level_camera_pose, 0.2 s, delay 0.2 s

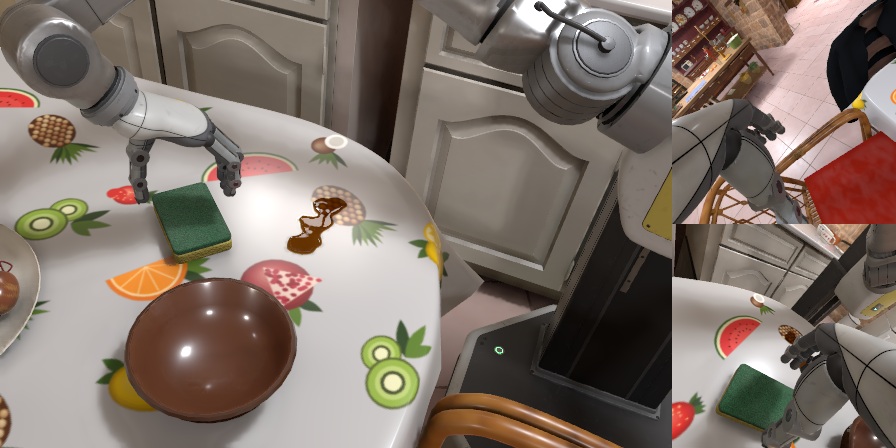R -159 553 619, 0 100 -1, 94 0 33, 86, tips 10 0 134, 25 102 136, 6 102 135, -11 102 131. L 262 304 65, 0 100 0, 39 0 92, 104, tips 9 10 133, 25 -112 135, 6 -113 135, -11 -113 131. Camera 633, 4 70 71, 100 -6 0
R460638405500600499594500533086t500500500i500500500m500500500r500500500 L566576266500600500539500592104t500500500i500500500m500500500r500500500

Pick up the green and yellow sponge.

R460640406500600500590500543086
